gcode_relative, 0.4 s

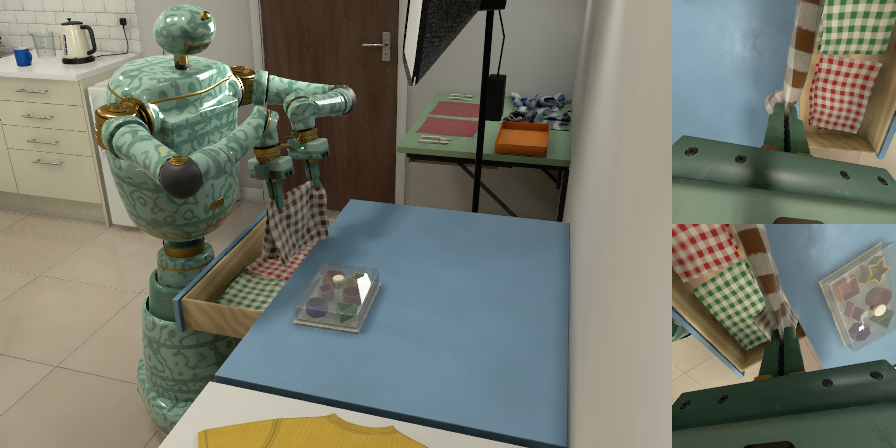R 414 -60 973, 16 -2 -99, 98 -6 16, 3. L 422 106 973, 18 -1 -98, -98 6 -18, 3. Base. Camera 1334 -1306 1638, -46 78 -43, 86 51 -2

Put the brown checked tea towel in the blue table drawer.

T1 G91 G1 X0.0 Y-30.5 Z-4.0 A-0.1 B-1.7 C8.4 S0.0
T2 G91 G1 X-24.2 Y-27.9 Z-4.1 A-0.5 B-1.9 C8.4 S0.0
